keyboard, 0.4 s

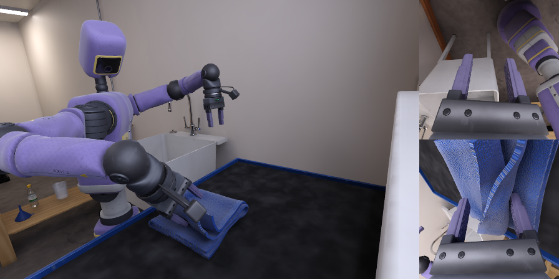R -58 247 397, 42 77 48, -51 64 -58, 52. L 13 157 807, 4 100 -6, -77 0 -63, 41. Camera 293, -2 26 96, 100 7 0

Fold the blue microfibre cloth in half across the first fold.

R> a3 f3 s4 k7 q2 j5
